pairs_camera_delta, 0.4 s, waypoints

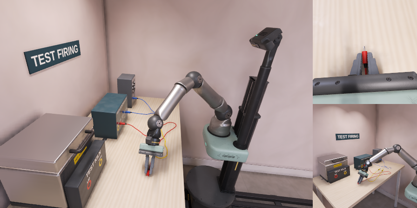R -37 312 824, -14 98 -17, -98 -12 12, 11. Base. Camera 658, 6 -90 -44

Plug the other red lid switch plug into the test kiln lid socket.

position x=-1 y=-8 z=-5 rotation rx=-0.6 ry=+0.7 rz=-0.3 grip=-11 | base forward=+0 left=+0 turn_left=+0.0
